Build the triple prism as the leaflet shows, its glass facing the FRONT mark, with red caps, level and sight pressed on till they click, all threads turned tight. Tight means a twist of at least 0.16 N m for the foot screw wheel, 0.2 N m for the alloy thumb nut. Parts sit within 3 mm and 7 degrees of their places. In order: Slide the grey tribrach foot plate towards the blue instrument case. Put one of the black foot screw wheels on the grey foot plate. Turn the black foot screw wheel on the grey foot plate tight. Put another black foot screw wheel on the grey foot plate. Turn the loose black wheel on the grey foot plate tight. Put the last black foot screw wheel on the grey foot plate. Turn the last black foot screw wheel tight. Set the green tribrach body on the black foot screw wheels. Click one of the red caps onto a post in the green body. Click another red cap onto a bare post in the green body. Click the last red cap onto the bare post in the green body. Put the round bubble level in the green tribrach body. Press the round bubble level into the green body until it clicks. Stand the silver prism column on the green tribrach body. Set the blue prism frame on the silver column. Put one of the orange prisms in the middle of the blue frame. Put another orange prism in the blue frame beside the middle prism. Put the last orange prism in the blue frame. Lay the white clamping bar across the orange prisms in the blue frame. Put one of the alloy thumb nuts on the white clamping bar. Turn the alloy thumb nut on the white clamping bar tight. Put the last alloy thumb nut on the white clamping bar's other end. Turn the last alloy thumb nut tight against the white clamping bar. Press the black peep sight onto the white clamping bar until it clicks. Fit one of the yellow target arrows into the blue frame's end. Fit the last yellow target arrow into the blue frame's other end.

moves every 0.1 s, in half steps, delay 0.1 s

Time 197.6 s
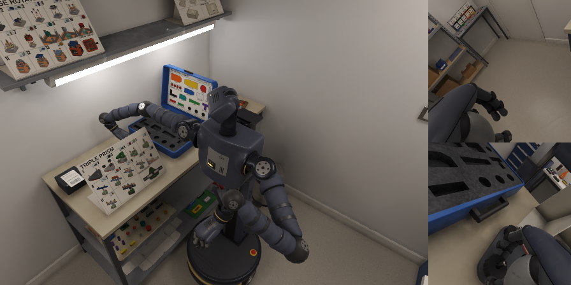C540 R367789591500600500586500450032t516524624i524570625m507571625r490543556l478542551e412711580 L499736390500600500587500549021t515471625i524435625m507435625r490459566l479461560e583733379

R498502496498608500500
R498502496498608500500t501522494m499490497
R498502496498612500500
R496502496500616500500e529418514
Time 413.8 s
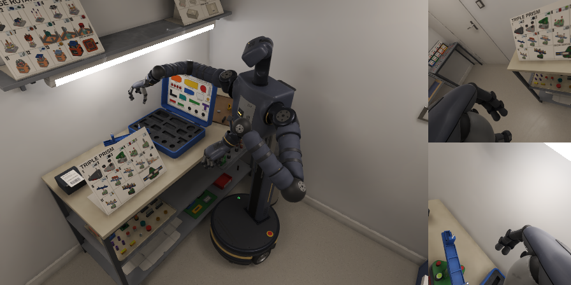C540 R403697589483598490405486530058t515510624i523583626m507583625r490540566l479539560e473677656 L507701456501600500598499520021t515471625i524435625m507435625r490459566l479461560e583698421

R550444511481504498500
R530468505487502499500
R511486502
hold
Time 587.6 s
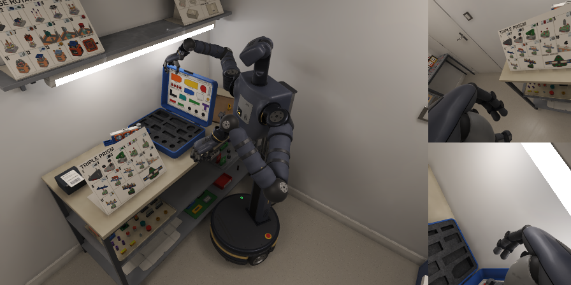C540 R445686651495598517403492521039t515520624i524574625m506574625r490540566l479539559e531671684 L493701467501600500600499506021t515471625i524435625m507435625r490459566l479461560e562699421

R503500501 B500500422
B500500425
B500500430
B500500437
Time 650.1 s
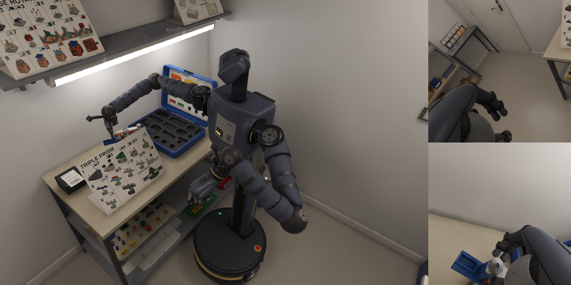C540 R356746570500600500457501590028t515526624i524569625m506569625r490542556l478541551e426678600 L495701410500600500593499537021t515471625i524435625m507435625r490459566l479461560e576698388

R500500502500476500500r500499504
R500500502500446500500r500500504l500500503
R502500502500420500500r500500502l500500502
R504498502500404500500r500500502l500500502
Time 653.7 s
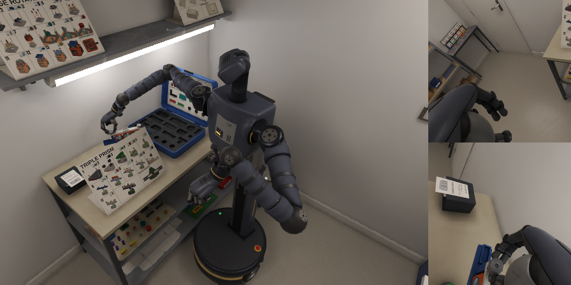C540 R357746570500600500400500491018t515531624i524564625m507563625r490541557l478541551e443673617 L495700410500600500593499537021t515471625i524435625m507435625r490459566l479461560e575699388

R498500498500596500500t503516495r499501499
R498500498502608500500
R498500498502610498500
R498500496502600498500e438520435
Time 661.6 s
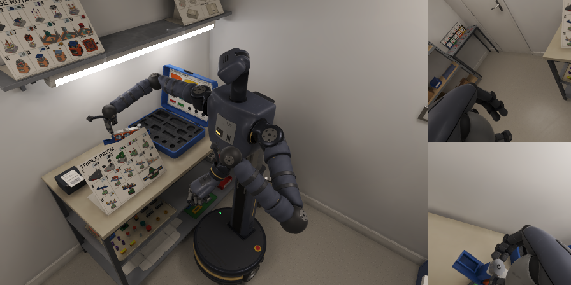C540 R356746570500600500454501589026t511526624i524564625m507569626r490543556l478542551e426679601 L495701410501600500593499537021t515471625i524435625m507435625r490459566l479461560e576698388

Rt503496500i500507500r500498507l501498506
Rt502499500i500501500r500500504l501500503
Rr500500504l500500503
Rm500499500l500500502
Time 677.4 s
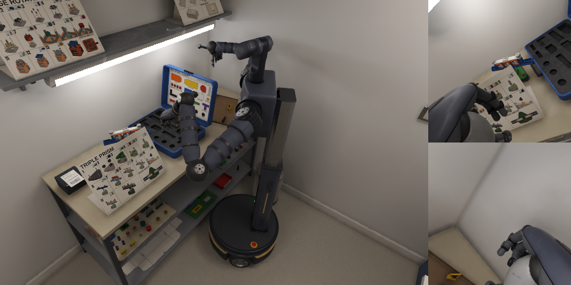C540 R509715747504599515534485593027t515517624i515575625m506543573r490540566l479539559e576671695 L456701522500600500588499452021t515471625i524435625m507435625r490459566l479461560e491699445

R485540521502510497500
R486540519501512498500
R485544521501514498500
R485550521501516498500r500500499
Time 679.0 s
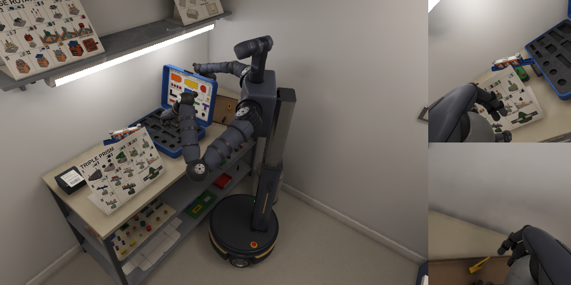C540 R504765755505598518588487546030t515516624i516578625m506543574r490540566l479539560e543699690 L456701522501600500588499452021t515471625i524435625m507435625r490459566l479461560e491698445

R513566492509528519500
R511556496507520518500
R507544498505512516500
R503524500504506511500
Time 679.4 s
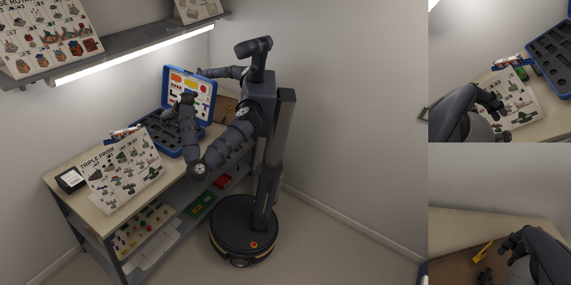C540 R506777754497597523595496529030t515516624i516578625m506543574r490540566l479539560e542704688 L456701522501600500588499452021t515471625i524435625m507435625r490459566l479461560e491698445

hold
hold
hold
R500518500
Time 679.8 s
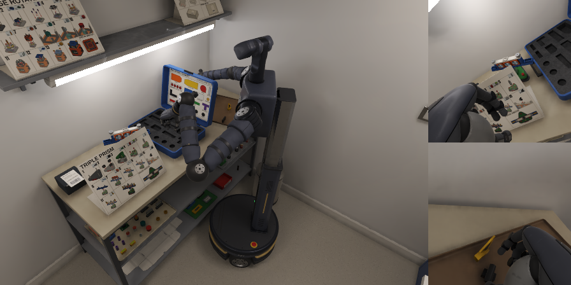C540 R506780754493597525596500527030t515516624i516578625m506543574r490540566l479539560e543705688 L456701522501600500588499452021t515471625i524435625m507435625r490459566l479461560e491698445

R500538500t500503500i500498500
R501546498t500506500i500494500m500500499l500500499
R500542500t500503500i500497500m500501500
R500526500t500509500i500491500
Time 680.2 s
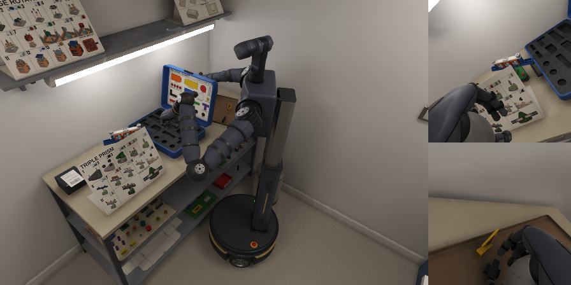C540 R506788754493597525596500527025t515519624i516574625m506543574r490540566l479539560e540708686 L456701522501600500588499452021t515471625i524435625m507435625r490459566l479461560e491698445

Rt500506499i500495499
Rt501521495i502480495m500500497r500500498l500500498
Rt499502500i499497500m500499500r500500501l500500501
Rt500505499i500495499r499500500l501500500
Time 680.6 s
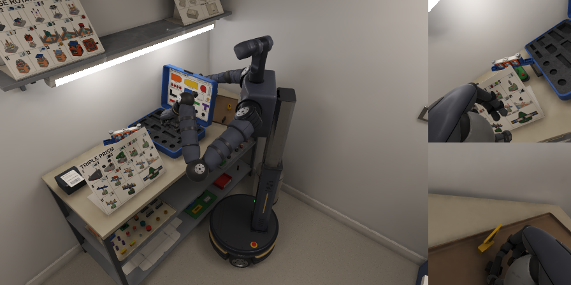C540 R506790754493597525596500527014t515527623i516567624m506544572r490540565l478539558e537710684 L456701522500600500588499452021t515471625i524435625m507435625r490459566l479461560e491698445

Rt502520494i503481494m500500499r500500498l501500499
Rt503524492i504477492m500500497l501500497
R500498500t502515496i502485496r500500497
R498484499500500497500t502516496i501484496m500500497r500500497l501500497
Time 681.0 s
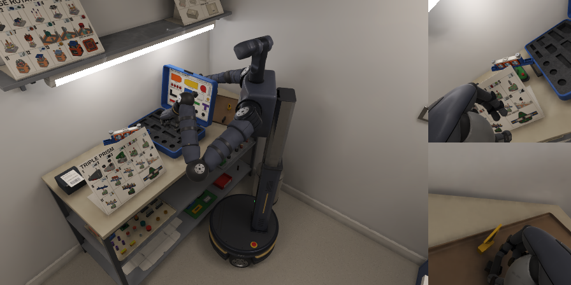C540 R506790754493597525596500527012t515528623i517566624m506543571r490540563l479539557e537710684 L456701522501600500588499452021t515471625i524435625m507435625r490459566l479461560e491698445

R492464497498498493500m500500497r500500497
R478440496497494488500m500500497r500500497l500500498
R463420500494488485500i502484495m500500497r500500497l500500498
R444404501494482488500i502483494m500500497l500500498
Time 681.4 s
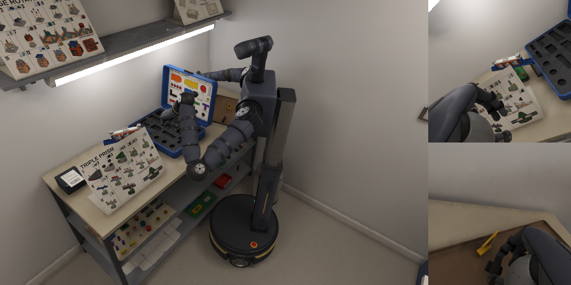C540 R502778753499598522595494531012t515528624i516567625m506543567r490540560l479539554e535706685 L456701522500600500588499452021t515471625i524435625m507435625r490459566l479461560e491698445

R432396504495476494500t502520494i503480493m500500497r500501498l500501498e476456509
R428394509497472498500t502523492i503477492m500500497e481450509
R430394510500468500500t502522493i503479493m500501498r499501498l500501499
R433392510503462500500t501514496i502487496m500501498r499501498l500501499
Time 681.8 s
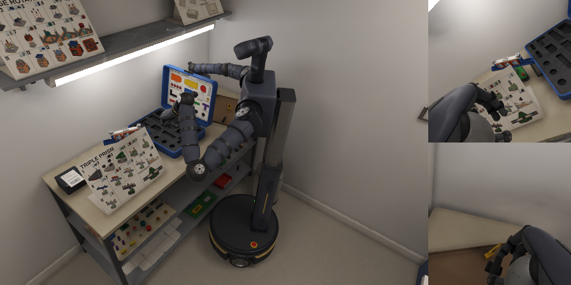C540 R487756755498598519586492550012t516528624i515566624m506544564r490541557l479540552e531696687 L456701522501600500588499452021t515471625i524435625m507435625r490459566l479461560e491699445

R436390505507456498500t501515496i502486496m500501499
R441388496510448493500t502519494i503482494m500501499r500502499l500501499
R447390484514440488500t502522493i503479493
R461406469518440486500t502525491i504476491
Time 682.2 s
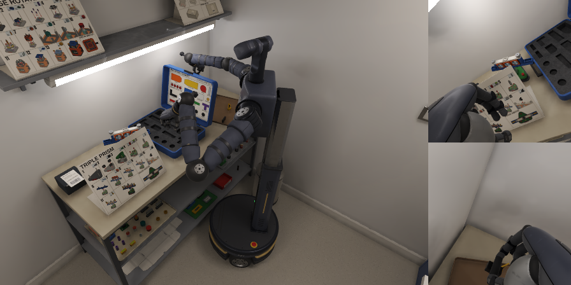C540 R474732754495597524561484578013t516528624i515566624m506545562r490542556l478542551e536688691 L456701522501600500588499452021t515471625i524435625m507435625r490459566l479461560e491699445

R473422455520444487500t503528489i505473489
R484430438518444489500t503531488i505471488
R489428420519444491500t503530488
R498430409516450499500t504531487i502468485
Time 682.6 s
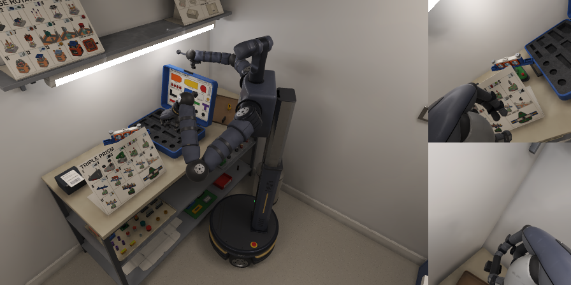C540 R470715742491593536523467592012t513529623i520566625m506545562r490543556l478542551e549683695 L456701522501600500588499452021t515471625i524435625m507435625r490459566l479461560e491699445

R501432404511458506500i501469486
R503434405503466512500t507529488i501470487
R502438407496470515500t506528489i504472488
R500440406487474520500t504525491i504475491
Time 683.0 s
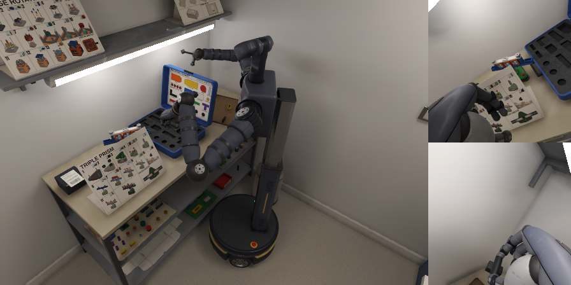C540 R470701722475590536500463593012t516529623i518566625m506545562r490543556l478542551e561678696 L456701521501600500588499452021t515471625i524435625m507435625r490459566l479461560e491699445

R497440400479476522500t503523492i501476491
R492442397468478523500t504524492
R489444394461478523500t503523492i504477491
R486454395456478519500t503521493i504479493
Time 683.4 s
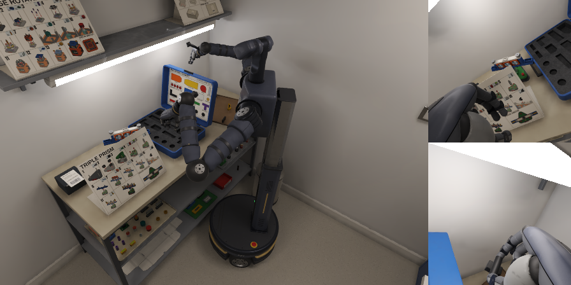C540 R468688699455589512488481598012t517528624i515566625m506545562r490543556l478542551e564675696 L456701521501600500588499452021t515471625i524435625m507435625r490459566l479461560e491699445

R485464399455480514500t502520493i504480493
R487478420464484508500e486494499
R490490446475488504500t501522493i503478492e487494500
R496496472484494501500t501521494i502479493e494496501
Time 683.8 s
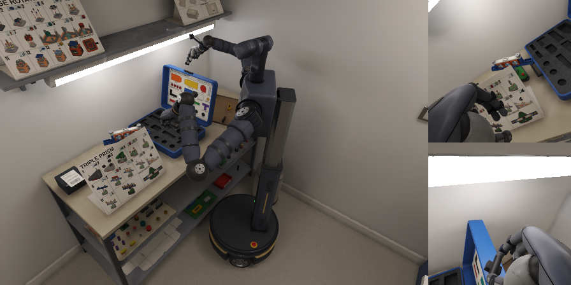C540 R465683681450585485477504597013t517528623i516566625m506545562r490543556l478542551e562674696 L456701522501600500588499452021t515471625i524435625m507435625r490459566l479461560e491698445

Rt500514496i501485495
R500498500t500510497i501489497
Ri502490497
Rt501511497 B500500501
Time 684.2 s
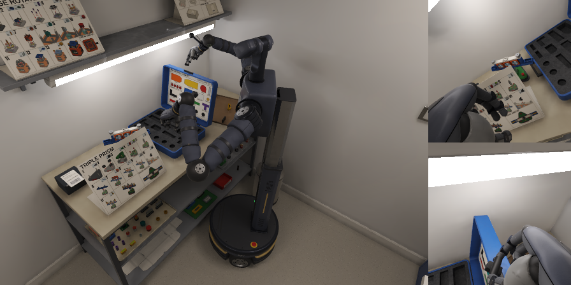C540 R465683680450585482476507597014t516527624i515566625m506545562r490543556l478542551e561674696 L456701522501600500588499452021t515471625i524435625m507435625r490459566l479461560e491698445

Rt501513497i502488497 B500500507
Rt501515496i501486496 B500500520
R498500499t502516496i502485496 B500500536
R496500495t501516496 L501500496 B500500549
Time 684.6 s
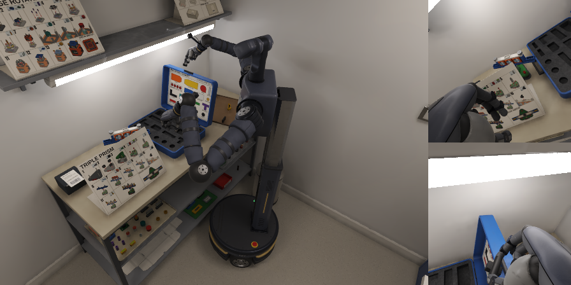C540 R458683674451584479471507595013t516528624i515566625m506545562r490543556l478542551e554674695 L458701516500600500590499457021t515471625i524435625m507435625r490459566l479461560e497698441

Rt501515496 B500500559
L500500494 B500500567
R500498497 B500500573
L501500499 B500500575
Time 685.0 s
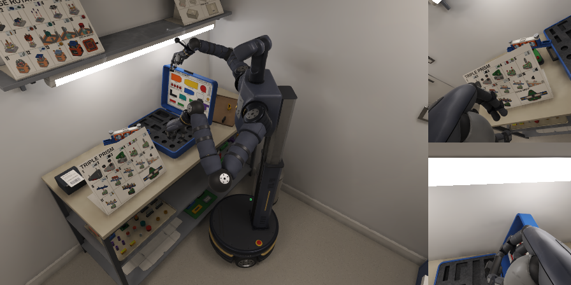C540 R437683649456585470453507588013t516528624i516567625m506545562r490543556l478542551e526674689 L468701494501600500597499475021t515471625i524435625m507435625r490459566l479461560e521698428

B500500574
Rt501513497i501485496 B500500570
B500500563
B500500553
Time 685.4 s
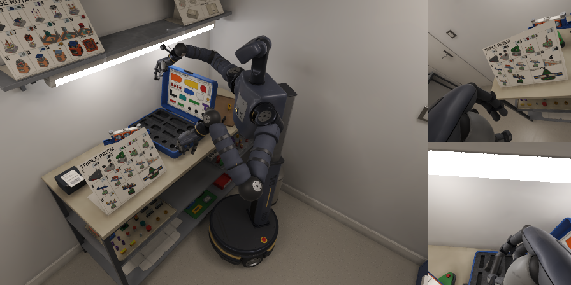C540 R420683619463585461436507577014t516527624i515566625m506545562r490543556l478542551e499674677 L483701473501600500600499496021t515471625i524435625m507435625r490459566l479461560e549698421

Rt501514496i502487496 B499500541
R502500504t501514496i502488496 L500498504 B499500527
R502500506t501513497i502489497 B500500513
R501500508 L498500505
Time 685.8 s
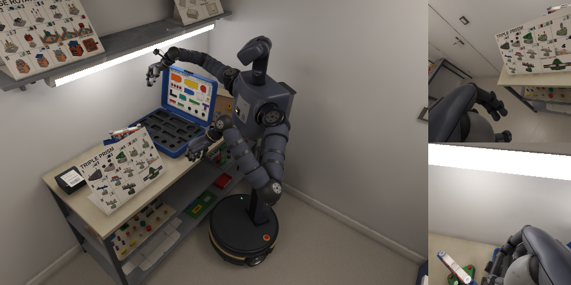C540 R416683605467585458429507571014t516527624i515566625m506545562r490543556l478542551e489674670 L491701466500600500600500505021t515471625i524435625m507435625r490459566l479461560e561698419

Ri502488497
L498500501
hold
hold
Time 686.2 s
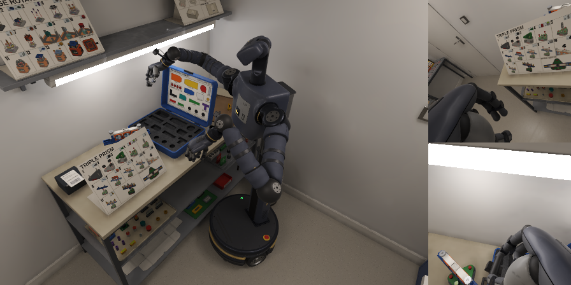C540 R416683606467585458429507571014t516527624i515566625m506545562r490543556l478542551e490674671 L490701467501600500600499505021t515471625i524435625m507435625r490459566l479461560e560698419

R494484491498494501500
R486470482499490503500
R482468477499488503500
R479472474500486500500
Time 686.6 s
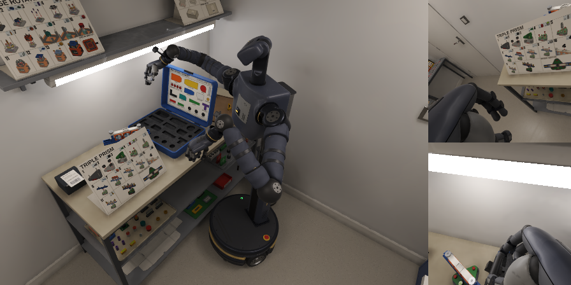C540 R414679604468584456426507567014t516527624i515566625m506545562r490543556l478542551e488674669 L490701467500600500600500505021t515471625i524435625m507435625r490459566l479461560e560698419

R474474468499484498500
R472478464501482497500
R473490466502484499500
R475500469504488498500
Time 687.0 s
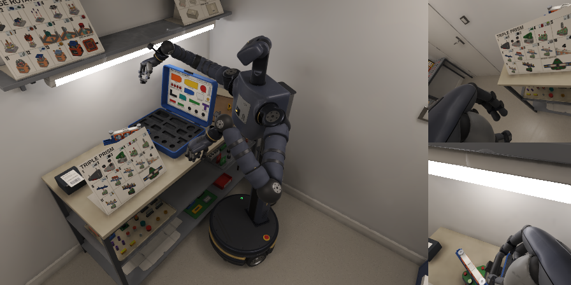C540 R408674596475585453418508557014t516527624i515566625m506545562r490543556l478542551e478676662 L490701466501600500600499505021t515471625i524435625m507435625r490459566l479461560e560698419

R473510472505490496500
R473516472504490494500
R472522473504494494500
R471528477507498495500
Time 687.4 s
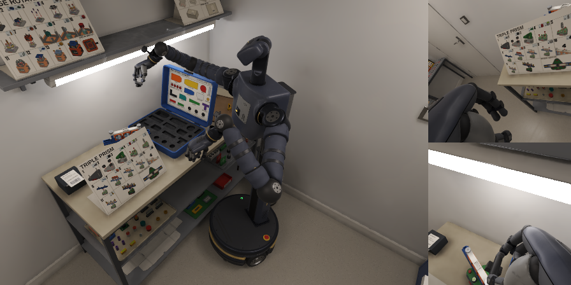C540 R402677590482587454415509551014t516527624i515566625m506545562r490543556l478542551e472677655 L490701466501600500600499505021t515471625i524435625m507435625r490459566l479461560e560698419

R471534482507500495500
R472538485507502495500
R471544488507506495500t500512497
R470548491509508494500
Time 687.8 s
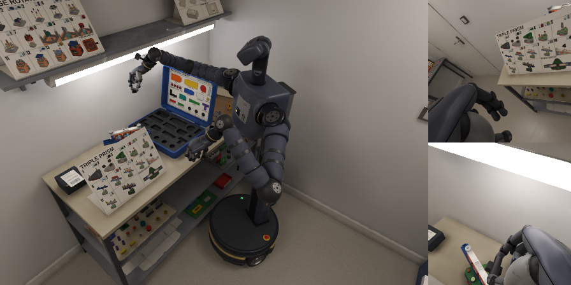C540 R396685587485590459416510553014t516527624i515566625m506545562r490543556l478542551e468679650 L490701466501600500600499505021t515471625i524435625m507435625r490459566l479461560e560698419

R471552492509512494500
R470554495507514495500e488510481
R467558494507516495500e486512477
R467560492507518495500e480512467
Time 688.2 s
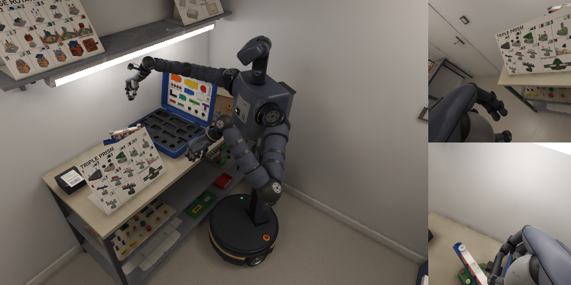C540 R389697586485593465422510561014t515527624i515566625m506545562r490543556l478542551e464682645 L490701466501600500600499505021t515471625i524435625m507435625r490459566l479461560e560698419

R469560489506518498500
R471556486506518498500
R472556483506518498500
R474554485504520500500
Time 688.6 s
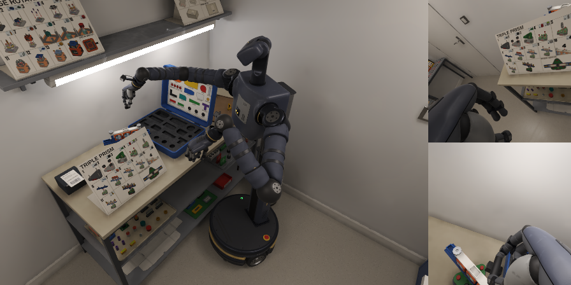C540 R383708584484594471430510571014t515527624i515566625m506545562r490543556l478542551e461684639 L490701466501600500600499505021t515471625i524435625m507435625r490459566l479461560e560698419

R477552486504518500500
R480548489504516500500
R483550490504516500500
R485558491506518500500
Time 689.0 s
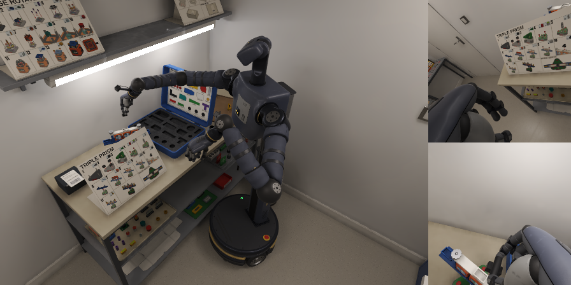C540 R378721581480595477441507580014t515527624i515566625m506545562r490543556l478542551e457690629 L490701466501600500600499505021t515471625i524435625m507435625r490459566l479461560e560698419

R487570490509520501500
R490576491509522501500e491522456
R493570494509522501500
R497552497507516501500t501514496i502486496
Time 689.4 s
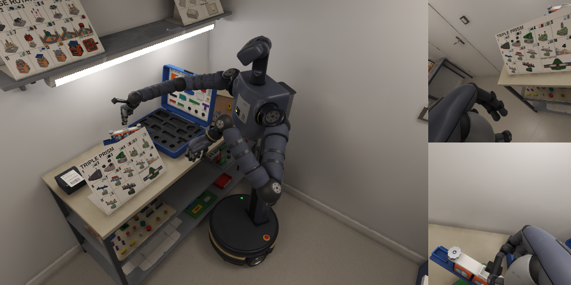C540 R375736580477596486454502589014t515527624i515566625m506545562r490543556l478542551e456694620 L490701466501600500600499505021t515471625i524435625m507435625r490459566l479461560e560698419

R502530499505508502500t501512497i502488497
R501508502503504501500
hold
hold
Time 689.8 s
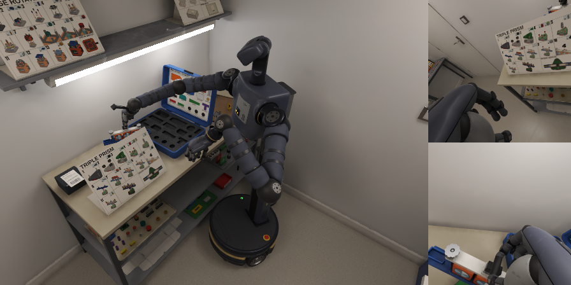C540 R375740580476597489458500591014t515527624i516567625m506545562r490543556l478542551e456696618 L490701467501600500600499505021t515471625i524435625m507435625r490459566l479461560e560698419

R500504500500500496500
R501510502501502491500
R501512502501502493500
R501510502
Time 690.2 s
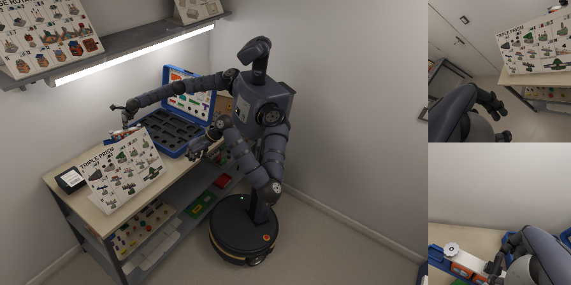C540 R376742580480597490459501591014t515527624i516567625m506545562r490543556l478542551e455696617 L490701466501600500600499505021t515471625i524435625m507435625r490459566l479461560e560698419

R500512500
R500512500
R500514500
R500514500
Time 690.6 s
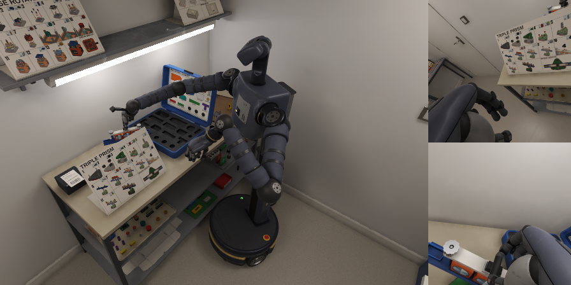C540 R375744580480597490459501591014t515527624i516566625m506545562r490543556l478542551e455697616 L490701466500600500600500505021t515471625i524435625m507435625r490459566l479461560e560698419

R500518500t502516495i502484495
R500522500t502519494i502481494
R500522500t503523492i503477492
Rt503528489i504473489
